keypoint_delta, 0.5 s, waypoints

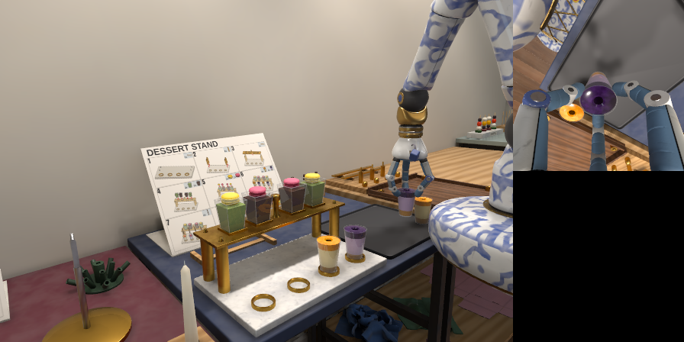R 405 280 928, -1 100 0, -70 -1 72, 43, tips 0 -29 146, 25 15 146, -26 14 146. Base. Camera 399, -1 22 98, 100 4 0

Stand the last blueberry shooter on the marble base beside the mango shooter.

R388418401492500509513501488t500506498i491495497m509495497 B500500500
